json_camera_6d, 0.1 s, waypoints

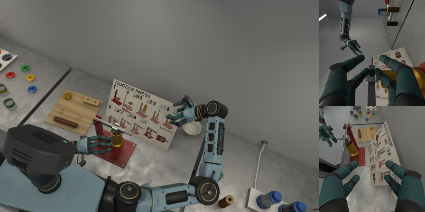R 68 34 1081, -72 8 69, 45 -70 55, 58, tips 19 -37 131, 19 37 131, -19 38 131, -19 -37 131. L -234 172 1073, 97 -8 21, -13 55 82, 31, tips 19 24 131, 19 -24 131, -19 -13 133, -19 14 134. Base. Camera 1281, 13 -55 -82
{"right": {"position": [0.068, 0.034, 1.081], "rotation": [-0.531, -0.705, -0.470, 0.452, -0.704, 0.547], "gripper": 0.058, "thumb": [0.019, -0.037, 0.131], "index": [0.019, 0.037, 0.131], "middle": [-0.019, 0.038, 0.131], "ring": [-0.019, -0.037, 0.131]}, "left": {"position": [-0.234, 0.172, 1.073], "rotation": [0.184, 0.830, -0.527, -0.130, 0.552, 0.824], "gripper": 0.031, "thumb": [0.019, 0.024, 0.131], "index": [0.019, -0.024, 0.131], "middle": [-0.019, -0.013, 0.133], "ring": [-0.019, 0.014, 0.134]}, "base": [0.000, 0.000, 0.000]}

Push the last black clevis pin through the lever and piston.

{"right": {"position": [0.067, 0.034, 1.081], "rotation": [-0.537, -0.704, -0.465, 0.453, -0.705, 0.546], "gripper": 0.058, "thumb": [0.019, -0.038, 0.131], "index": [0.019, 0.037, 0.131], "middle": [-0.019, 0.038, 0.131], "ring": [-0.019, -0.038, 0.131]}, "left": {"position": [-0.228, 0.161, 1.081], "rotation": [0.189, 0.824, -0.535, -0.129, 0.561, 0.818], "gripper": 0.031, "thumb": [0.019, 0.024, 0.131], "index": [0.019, -0.024, 0.131], "middle": [-0.019, -0.001, 0.129], "ring": [-0.019, 0.002, 0.130]}, "base": [0.000, 0.000, -0.001]}
